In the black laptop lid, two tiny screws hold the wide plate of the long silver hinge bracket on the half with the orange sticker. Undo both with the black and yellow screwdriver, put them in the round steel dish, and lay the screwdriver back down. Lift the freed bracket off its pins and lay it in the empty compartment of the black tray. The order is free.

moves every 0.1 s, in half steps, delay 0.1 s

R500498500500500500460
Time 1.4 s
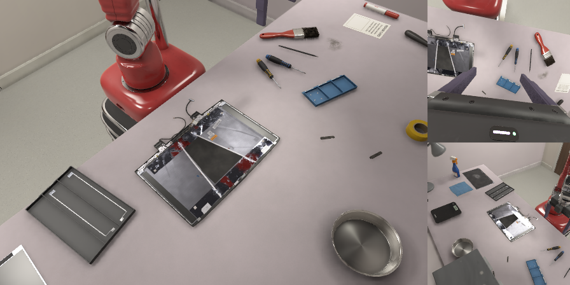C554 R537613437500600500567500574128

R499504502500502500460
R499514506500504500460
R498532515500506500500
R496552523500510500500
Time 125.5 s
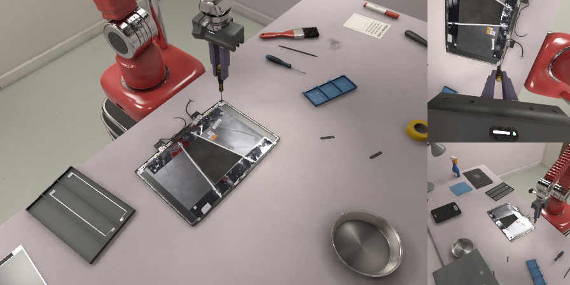C554 R498648416501600503411500545017

R497504501502404501500
R497504501502402501500
R497504501500400500500
R497504501500398500500
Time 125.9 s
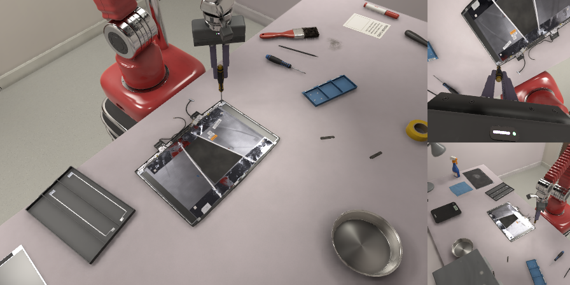C554 R498648416499600503406500466017

R498504499502398501500
R498504499502426501500
R497504501500466500500
hold
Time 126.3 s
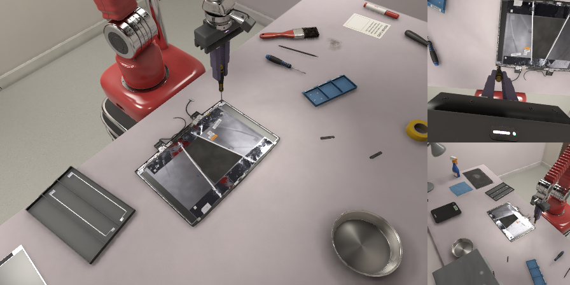C554 R497648416497600503429500430017

hold
R500502500
R499494502
R499484502500506500500
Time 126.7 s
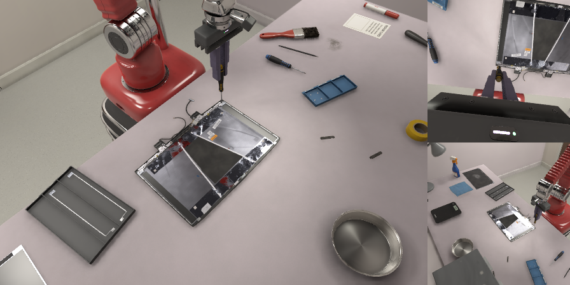C554 R497647416497600502429500430017

R500484500500540500500
R500490500500578500500
R502496501500596500500
R502496501500598500500
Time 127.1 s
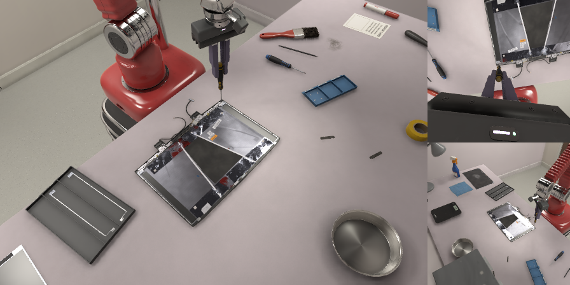C554 R497646416499600504404500471017

R502498501499598502500
R502498501499596502500
R503498499498594499500
R503498499498594499500
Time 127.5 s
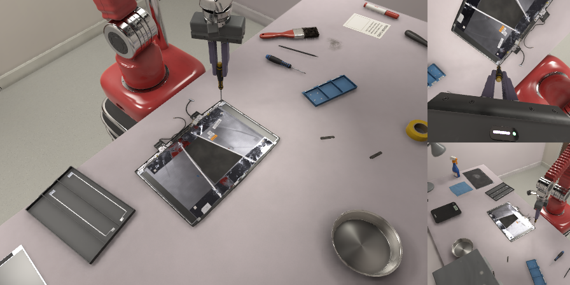C554 R498646416501600503409500542017

R500498500500594500500
R500498500500594500500
R501498498500592500500
R501496498500590500500
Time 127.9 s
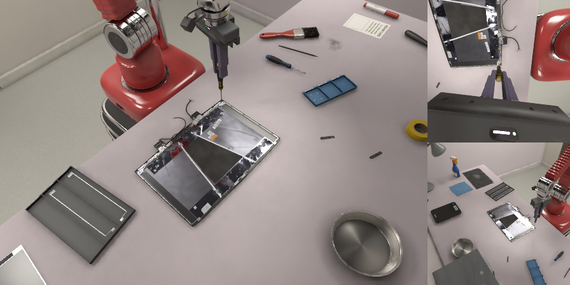C554 R498646416503600502458500591017

R501496498500592500500
R501498498500592500500
R501498498500590500500
R498498499500590500500
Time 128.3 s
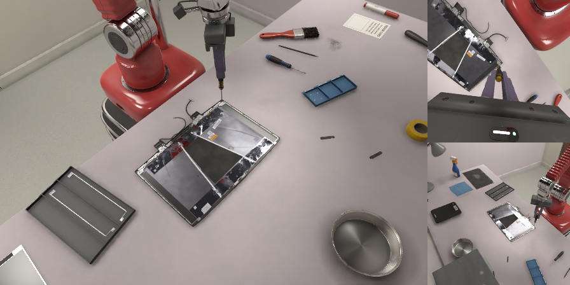C554 R498646416504600500525500597017

R498498499500590500500
R498498499500592500500
R498498499500592500500
R498498499500590500500
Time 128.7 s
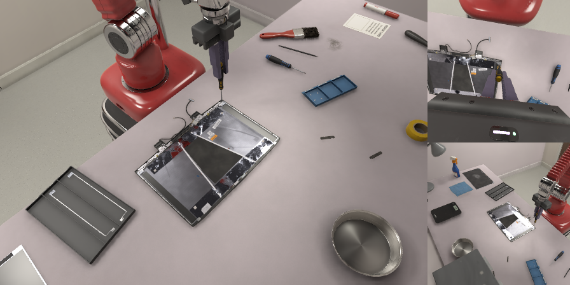C554 R498646415503600497581499559017

R499498497500590500500
R498498499500592500500
R497498501500592500500
R499496502500592500500
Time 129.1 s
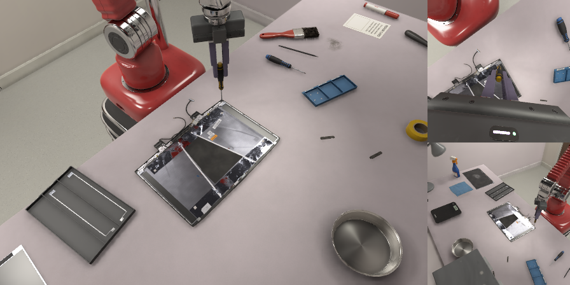C554 R498646415500600497600500494017

R500496500500592500500
R498498499500594500500
R497498501498594499500
R499498502497596501500
